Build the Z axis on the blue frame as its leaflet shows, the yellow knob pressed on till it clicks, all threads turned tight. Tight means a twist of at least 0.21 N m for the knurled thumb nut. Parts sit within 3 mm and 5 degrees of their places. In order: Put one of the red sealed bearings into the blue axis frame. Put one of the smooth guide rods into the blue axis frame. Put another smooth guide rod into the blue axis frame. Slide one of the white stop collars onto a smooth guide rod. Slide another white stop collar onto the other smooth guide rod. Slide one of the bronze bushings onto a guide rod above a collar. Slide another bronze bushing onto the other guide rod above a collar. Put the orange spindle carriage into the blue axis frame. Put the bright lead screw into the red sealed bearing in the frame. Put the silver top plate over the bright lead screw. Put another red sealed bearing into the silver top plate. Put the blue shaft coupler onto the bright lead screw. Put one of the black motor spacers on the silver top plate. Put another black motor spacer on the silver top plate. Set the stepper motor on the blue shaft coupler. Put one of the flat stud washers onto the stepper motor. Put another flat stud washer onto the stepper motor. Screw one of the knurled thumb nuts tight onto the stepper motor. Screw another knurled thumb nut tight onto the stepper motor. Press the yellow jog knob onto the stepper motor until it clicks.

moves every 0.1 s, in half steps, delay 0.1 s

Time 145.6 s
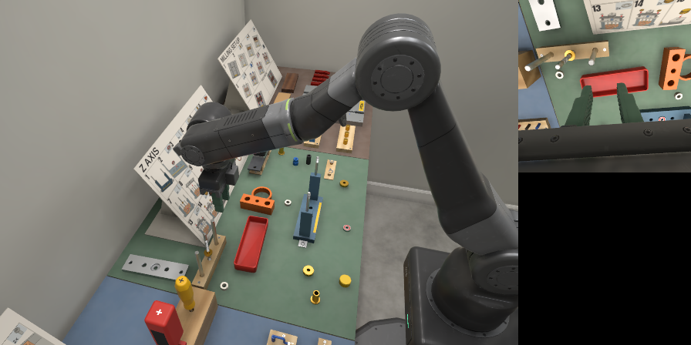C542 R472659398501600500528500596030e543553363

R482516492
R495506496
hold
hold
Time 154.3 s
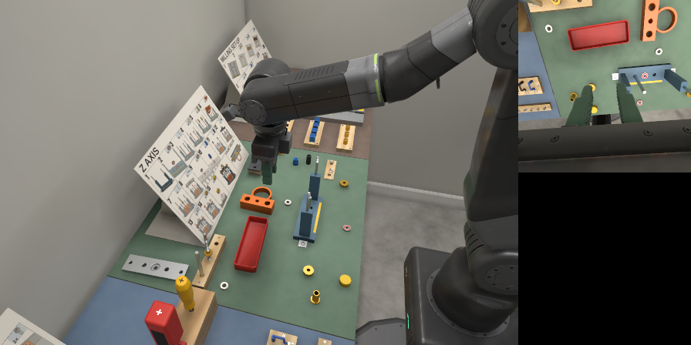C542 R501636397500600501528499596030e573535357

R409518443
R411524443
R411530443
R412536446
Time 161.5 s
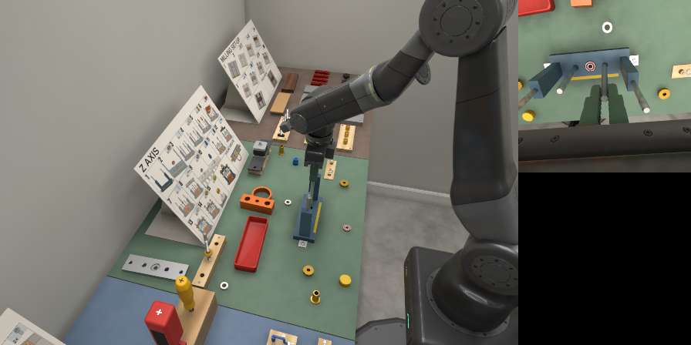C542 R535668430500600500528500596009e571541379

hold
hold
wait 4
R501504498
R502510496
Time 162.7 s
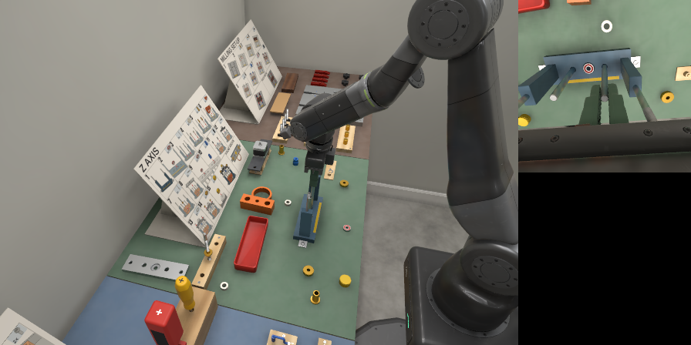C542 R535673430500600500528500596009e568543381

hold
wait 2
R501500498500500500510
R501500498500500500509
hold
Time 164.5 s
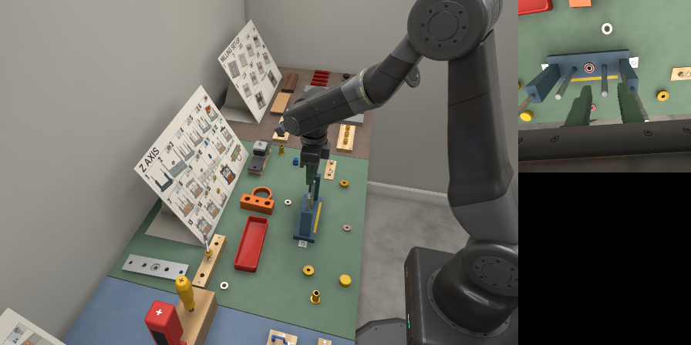C542 R532669432506600499525500597032e566544381

R445578523488484441500
R461584516492484442500
R479572509496488457500
R490554502498492473500
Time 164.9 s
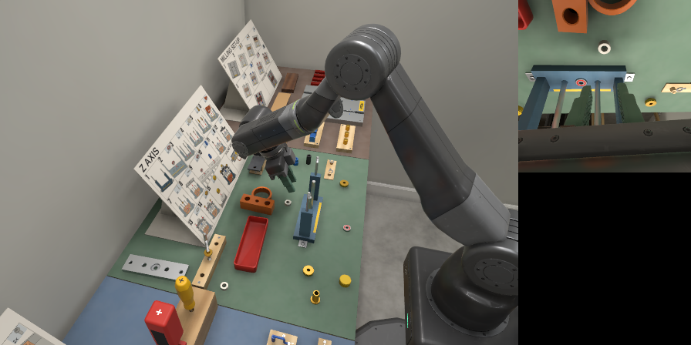C542 R520683437546588493514500599032e539568392

R500528500498496488500
hold
hold
hold
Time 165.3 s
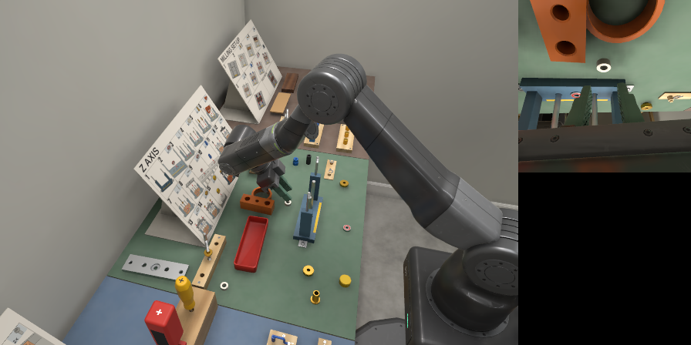C542 R519691438557582494510500599032e532578394

R501510498500500500504
R501522498
R503534499
R503538499
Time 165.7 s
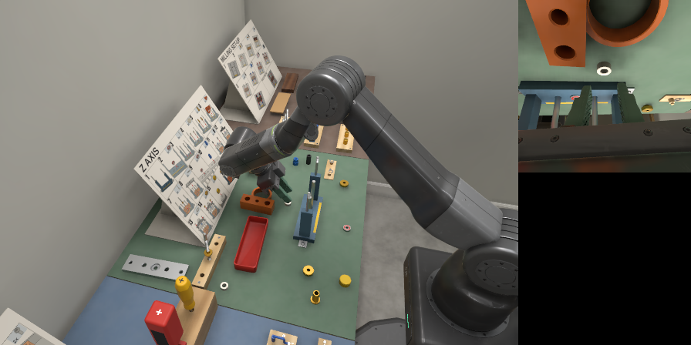C542 R519693437557582494510500599032e531580395

R503530499
R501518498
hold
hold
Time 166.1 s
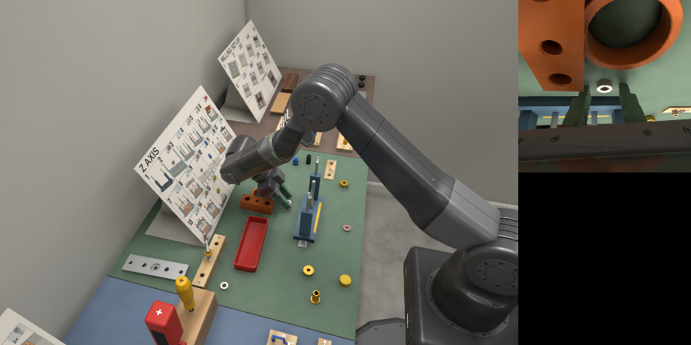C542 R519700438557582494510500599036e529584396

hold
R501498498502500501464
hold
hold
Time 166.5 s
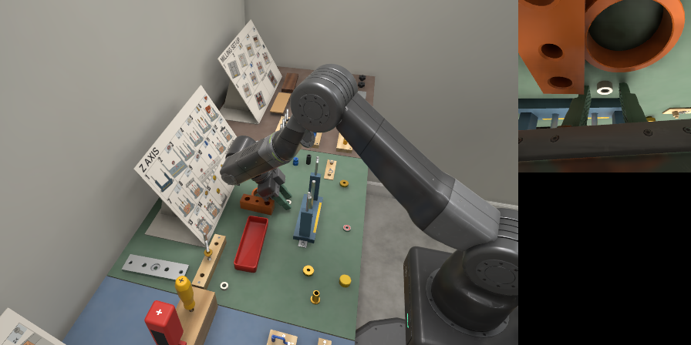C542 R519700438557582494510500599036e529584396

hold
hold
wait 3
R503472499
R503440497500502500500
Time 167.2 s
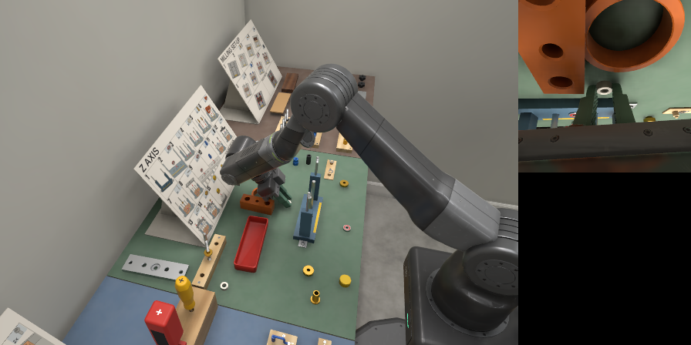C542 R519700438557582494510500599018e529584396

R509410495500508500500
R519394491500512500500
R530388484500514500500
R543394479498516499500
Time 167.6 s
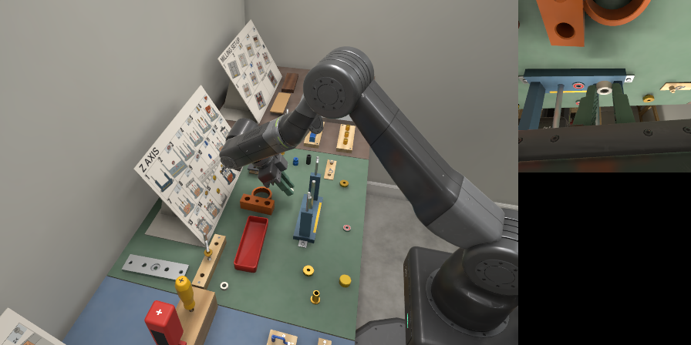C542 R521683437556582492515500599018e536572393

R556412474499516497500
R564432470499512497500
R551472476500508500500
R530506484500504500500
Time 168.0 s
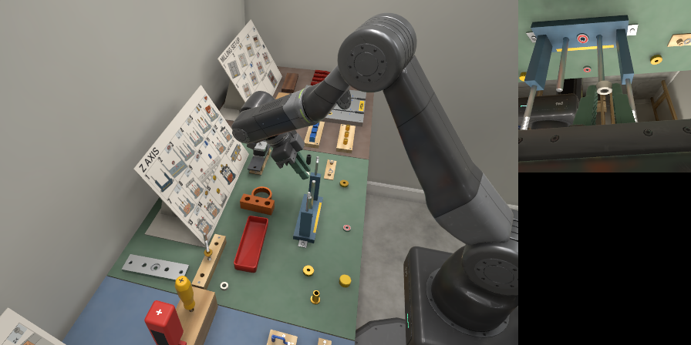C542 R532665432555582486525500597018e548558388

R514514493
hold
hold
hold
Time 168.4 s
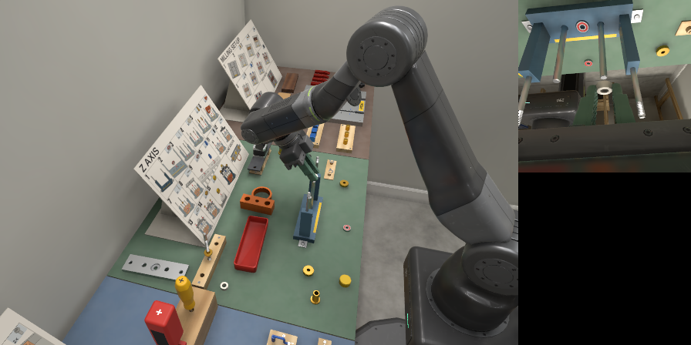C542 R536666430555582484527500596018e550556388

R501504498
R501510498
R501518498
R501524498
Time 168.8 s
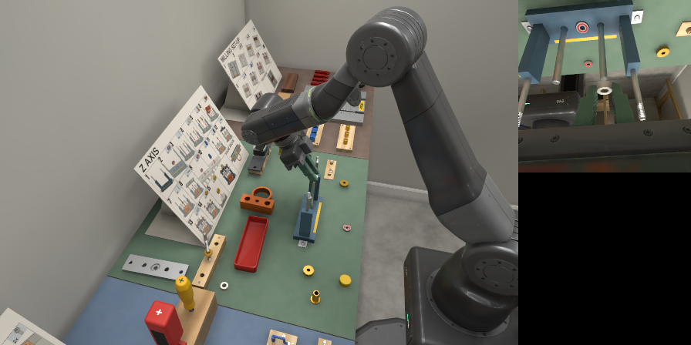C542 R536667430555582485527500596018e549557388

R503542497
R503562499
R501574498
R501578498
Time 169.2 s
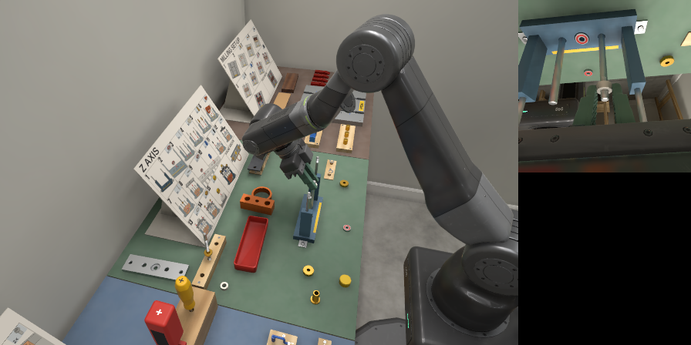C542 R536676430555582484527500596018e546561391

R501578498
R501572498
R501550498
R501528498
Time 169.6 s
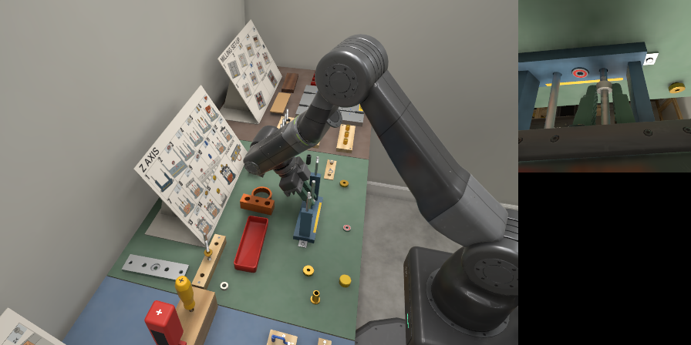C542 R536692430555582484527500596018e539571395

R501510498
hold
hold
R501500498500500500510
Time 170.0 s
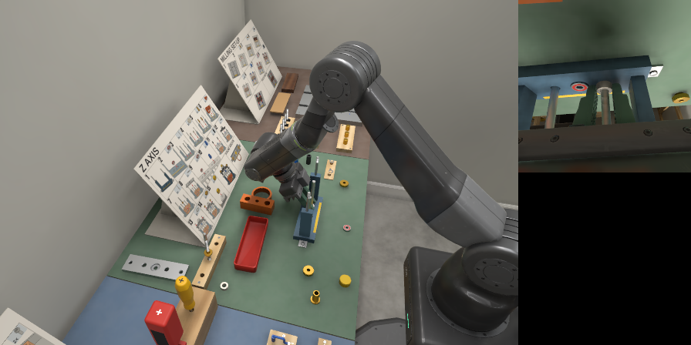C542 R536696430555582485527500596018e537573396

hold
hold
hold
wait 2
R488480502
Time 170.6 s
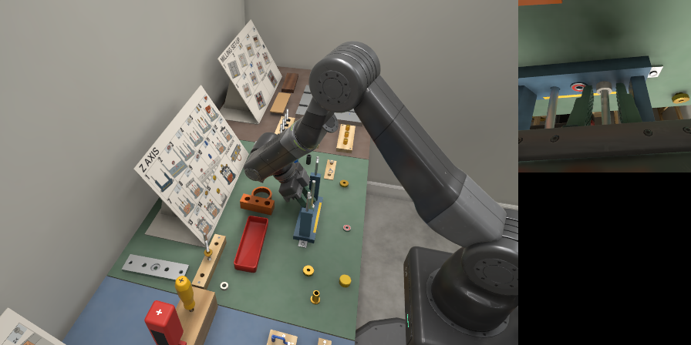C542 R536696430555582484527500596028e537573396

R472460504500502500500
R461456490500514500500
R452464469500528500500
R440472447500544500500
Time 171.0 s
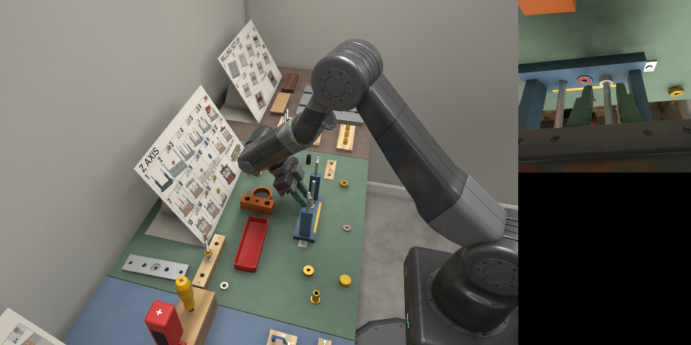C542 R531690430555582482531500595028e538572395

R432478430500558500500
R429484421500568500500
R430488419499574502500
R430490419499580502500
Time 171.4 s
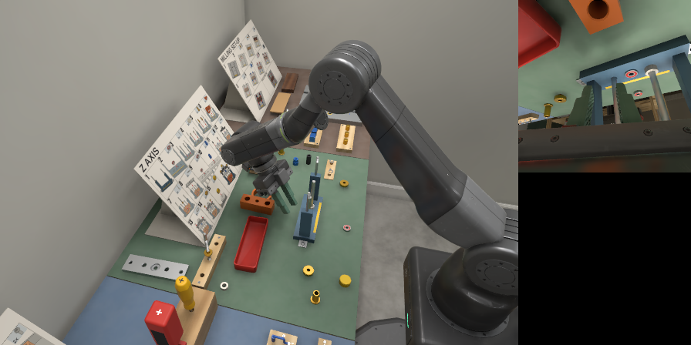C542 R517686417544582463565499576028e536571392

R430492419499582502500
R431496417499584502500
R431498417499584502500
R432498419499584502500
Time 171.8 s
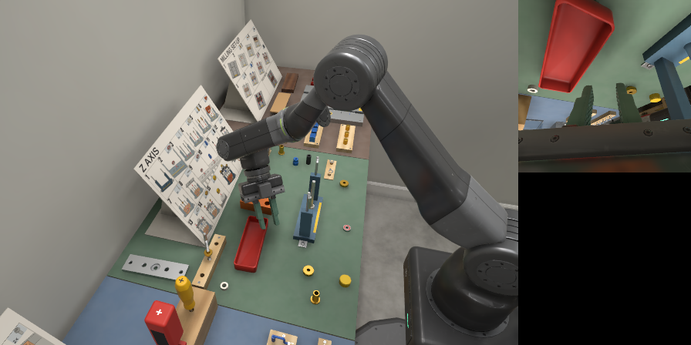C542 R502684400516582445596500527028e538567388

R432500419499582502500
R432504419499578502500
R432508419500576500500
R435512421500568500500
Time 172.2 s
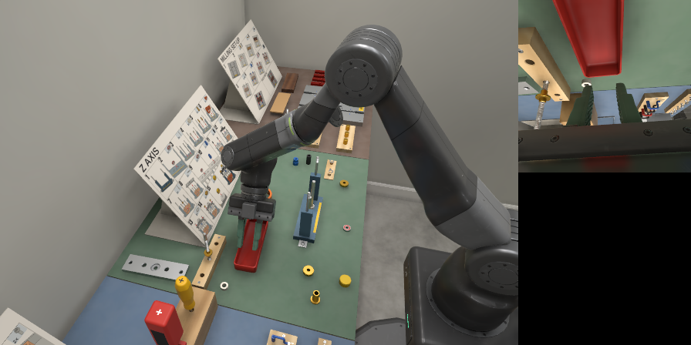C542 R487685383483582446595500470028e540561380

R442518426499558502500
R458524446499544502500
R473526465500530500500
R489516485502516501500
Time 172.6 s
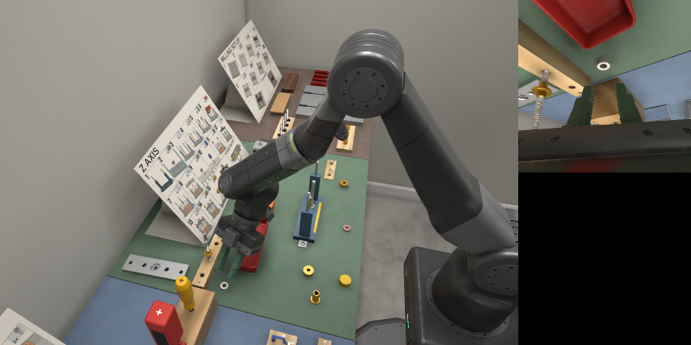C542 R474689368462582457574500433028e538559370

R498506495
hold
hold
hold
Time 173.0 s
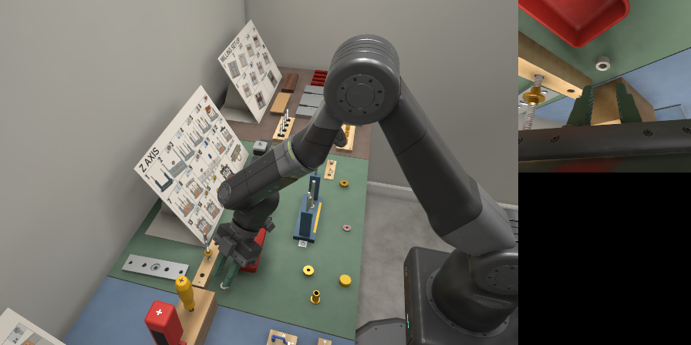C542 R472691366459582461569500428028e536560368

R502510501500500500507
R504522502
R504534502
R504538502
